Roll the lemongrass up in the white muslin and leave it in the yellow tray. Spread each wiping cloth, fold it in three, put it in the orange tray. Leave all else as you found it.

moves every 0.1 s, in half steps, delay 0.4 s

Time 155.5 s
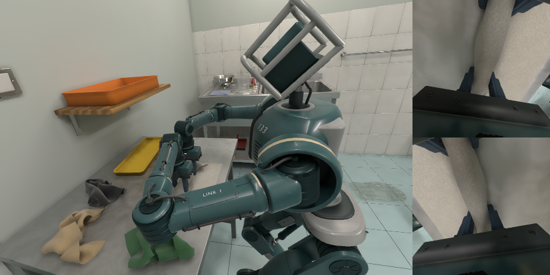C525 R468628426500600500404500527030e508579490 L461627398500600500596500473030e464579323

R498498501503500508500 L498498501503502508500
R498496501503502509500 L498496501503502509500
R498496501504502511500 L498496501504500511500
R498496501503500514500 L498496501505500513500
R498496501503500514500 L498496501505502513496
R496496501505500515500 L498496501505502515508
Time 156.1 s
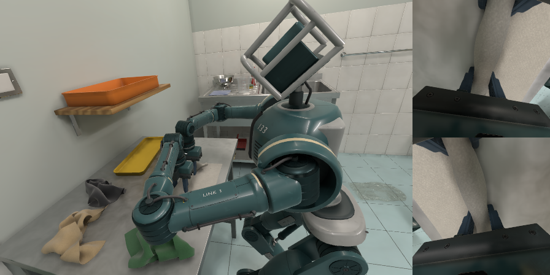C525 R468627426495600502404495527030e508579490 L461627398496600501596505473030e464579322

R496496501506500517500 L498496501505500515500
R496496501506500517500 L498494501506500517500
R496496501506502519500 L496494501506502519500
R496494501506502519500 L496494501507502521500
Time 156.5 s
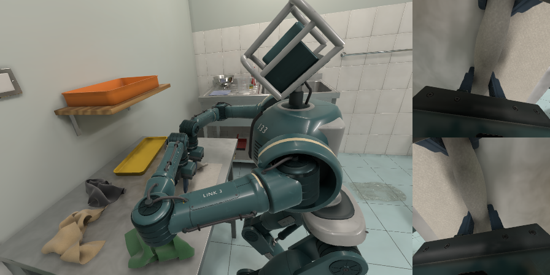C525 R467626426485599504405484527030e509578492 L460626398485599504595515473030e465578321

R496494501505500521500 L496494501505500521500
R494494502505500521500 L496496501505500521500
R494496502506500519500 L494496502505500520500
R494496502506500519500 L494496502506500519500e500494494
